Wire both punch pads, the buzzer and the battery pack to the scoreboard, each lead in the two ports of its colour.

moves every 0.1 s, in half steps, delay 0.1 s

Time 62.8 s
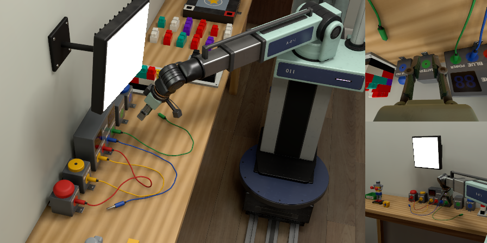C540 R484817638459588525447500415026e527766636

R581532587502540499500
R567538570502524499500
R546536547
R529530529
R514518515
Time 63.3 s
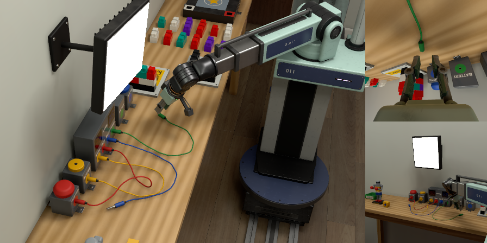C540 R498823653466588534430500429026e538771647

hold
hold
hold
hold
R499514503
R498526504
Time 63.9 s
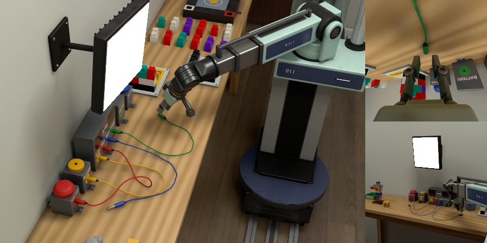C540 R499825655466588534430500429026e540773649

R498540504
R497544502
R498538501
R498528501
R500516500
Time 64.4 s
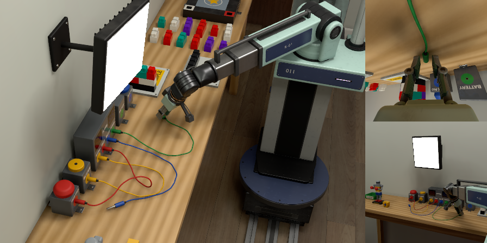C540 R499832655466588534430500429026e539778649

hold
hold
R500500500498500501474
hold
hold
hold
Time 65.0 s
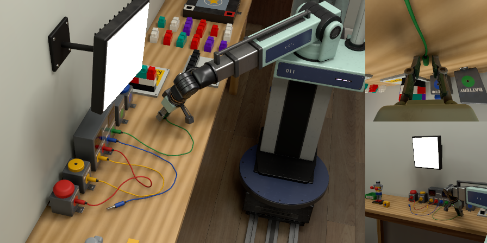C540 R499834655466588533430500429026e539780649

hold
hold
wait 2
R500484500
R496466498502498499500
R482440492500492500500
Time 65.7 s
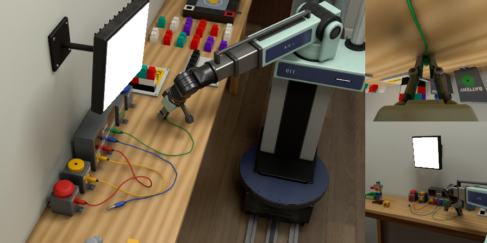C540 R499833655466588533430500429013e539779649

R463426485500480500500
R440434473500460500500
R421454465500442500500
R412478461500430500500
R409498463501430502500
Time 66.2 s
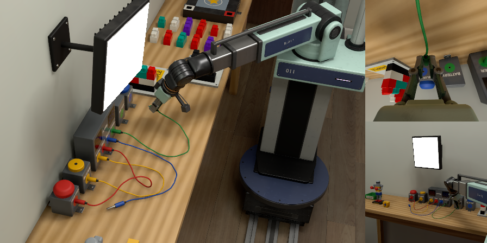C540 R489821651460588525447500415013e535770649

R414512472501444502500
R423522480501462502500
R440526489
R459524497
R477516500
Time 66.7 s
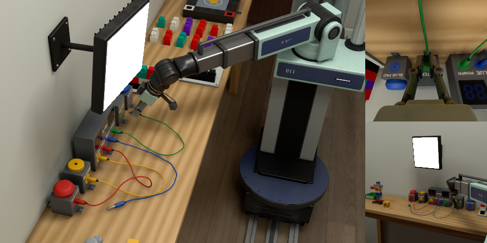C540 R474824646454588512476500403013e523771651

hold
hold
hold
R490500503
R482500506
R474500506
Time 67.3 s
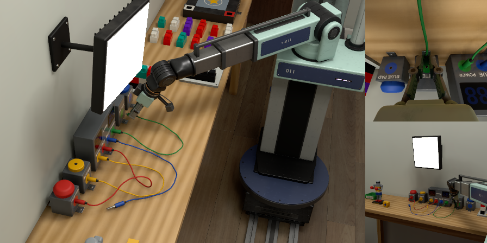C540 R471825646454588512476500403013e520773651

R472500507
R472500507
R472500507
R470500508
R467502508
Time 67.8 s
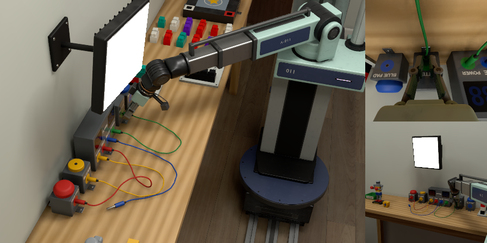C540 R467825647455588511476500403013e516773652

R469502507
hold
hold
R492502502
R502500499
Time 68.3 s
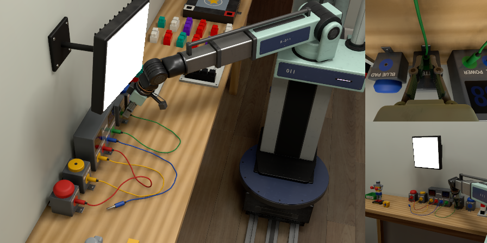C540 R466825648456589511476500403013e513773652

R504500500
R504500500
hold
R503500501500500500500
hold
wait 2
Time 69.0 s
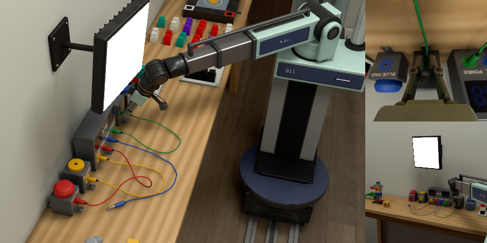C540 R466825648454588511476500403013e515773652

R504500500500500500513
hold
hold
hold
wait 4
R512486497
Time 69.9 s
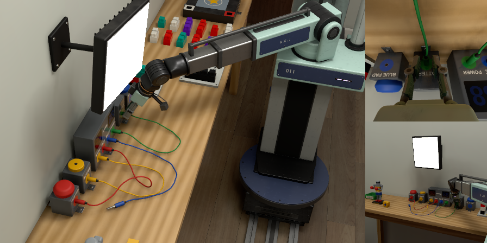C540 R467825648454588511476500403026e516773652

R523470488500498500500
R537454460500492500500
R541446427500486500500
R528460386500476500500
R512476356500468500500
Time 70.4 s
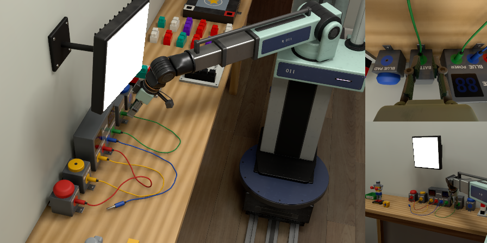C540 R472818641453588509481500402026e520768649

R499494338500462500500
R493502330500460500500
R493502327498460501500
R493502327498460501500
R493502327498460501500
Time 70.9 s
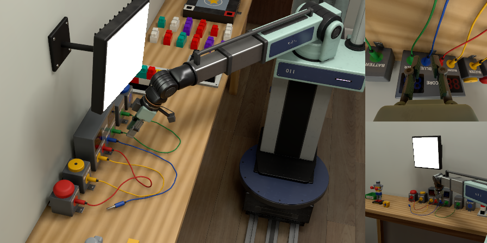C540 R472817609452588497506500400026e520766627

R493502330499460503500
R492502328499460503500
R492504328498460501500
R493506330498460501500
R493512335498460501500
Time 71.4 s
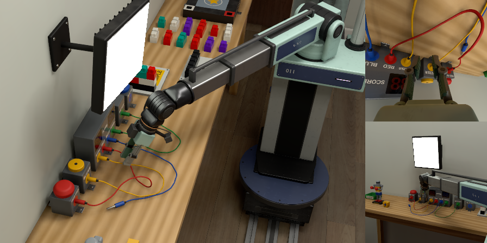C540 R470817575454587484532500405026e516767603

R494526352498468501500
R495538378500478500500
R496540414
R498534445
R500522472
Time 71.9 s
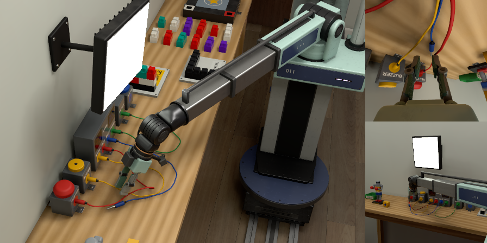C540 R469823549457587476549500413026e511771581

hold
hold
hold
hold
R498486501
R500472500
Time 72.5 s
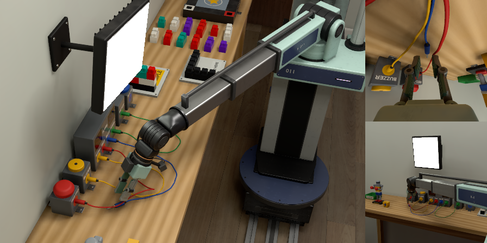C540 R469825547457587476549500413026e511774578

R508458486
R519454470500500500497
R530464452
R535476445500500500496
R531490449
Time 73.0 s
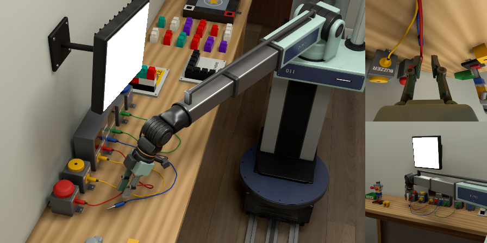C540 R472818542457587476549500413022e513768575

R523496461
R515500477
hold
hold
hold
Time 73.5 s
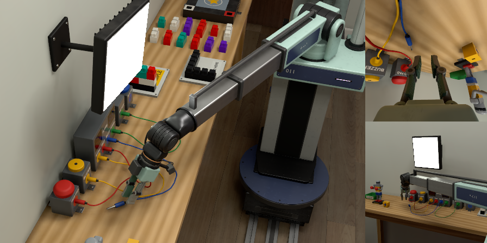C540 R476817536457587476549500413022e517767568

R500500500
hold
R496504505
R492512510
R483526522
R471540533
R467550543
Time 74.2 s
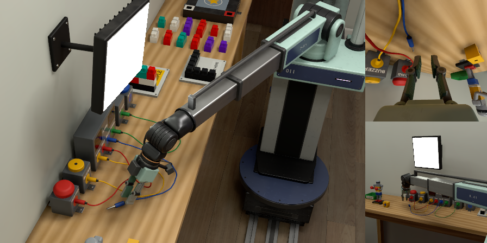C540 R474819538457587476549500413022e516768569

R465552544
R473550537
R483548526
R490540515
R495530508
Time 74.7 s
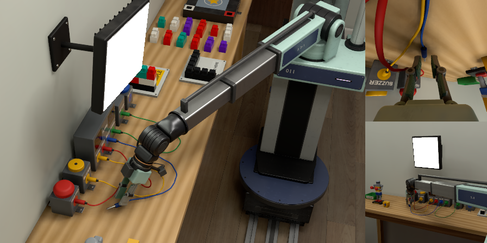C540 R469829545457587476549500413022e511777576

R499518503
hold
R500504500
R500502500500500500478
hold
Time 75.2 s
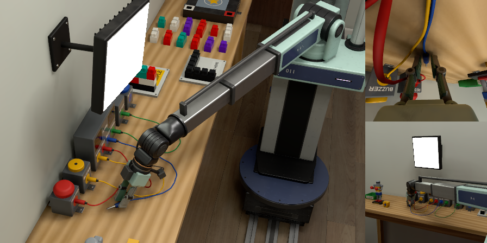C540 R469832545457587476549500413022e510780577

hold
hold
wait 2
R500482500
R500460500
R500420504
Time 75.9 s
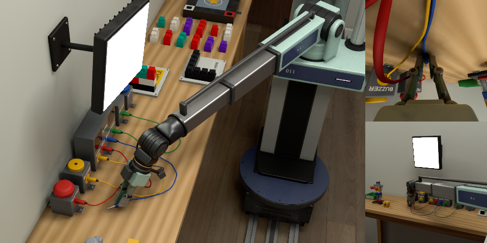C540 R468832545457587476549500413013e510780577

R503392512500502500500
R506384545500508500500
R514398582500516500500
R518432622500522500500
R523462645500526500500
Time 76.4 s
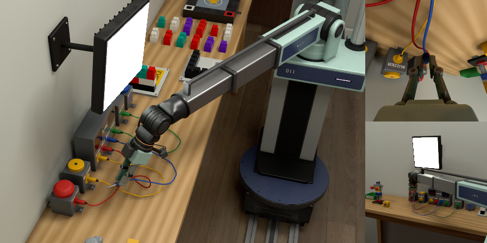C540 R470812553456587478545500410013e512764581

R524486658500528500500
R524498662500528500500
R524500662500528500500
R525500664500530500500
R526500661500530500500
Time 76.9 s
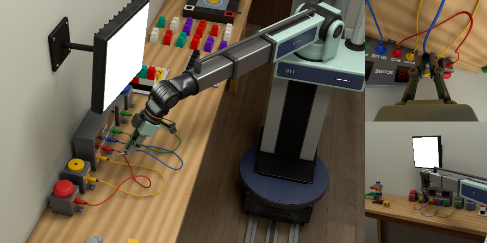C540 R474809584453587486527499404013e520760606

R527500663501530502500
R527500663503528501500
R527500663502528499500
R525500664502528499500
R524500662500530500500
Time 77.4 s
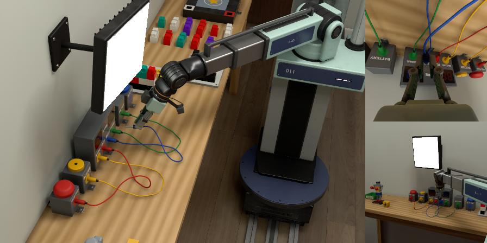C540 R480809617451587496508500400013e527760631

R526500661500530500500
R526500661500530500500
R526502661502528499500
R522506659502528499500
R515522640502526499500
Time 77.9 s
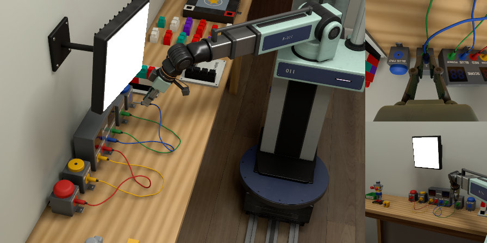C540 R484809649451587505488499401013e534760655

R504542616500522500500
R492562581
R484574551
R481566527
R486552511
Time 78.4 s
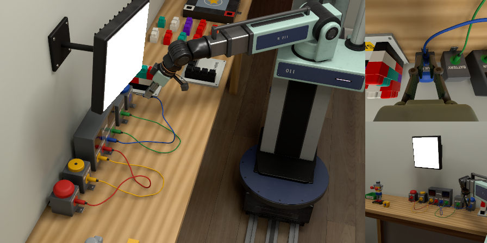C540 R484819668452587511477499403013e535767671

R491530505
hold
hold
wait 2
R492500502
R482500506
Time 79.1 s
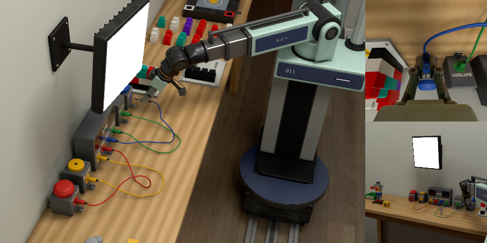C540 R483824669452587511477499403013e533772672

R475500508
R472502507
R471500506
R471500506
R469500507
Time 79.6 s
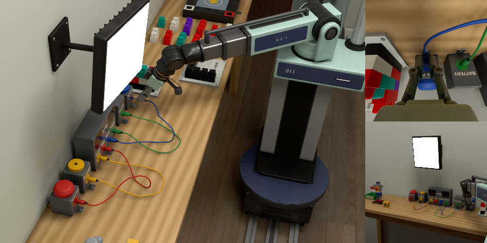C540 R478824671452587511477499403013e529772673

R470500508
R468500509
R467500508
R467500508
R467502508
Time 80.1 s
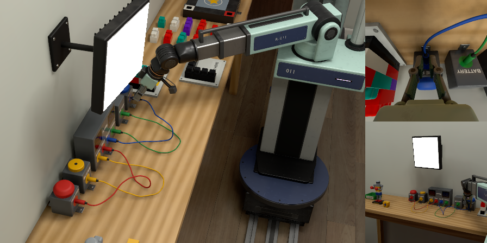C540 R473824672453588511477499403013e524772673

hold
R480502505502500503500
hold
hold
hold
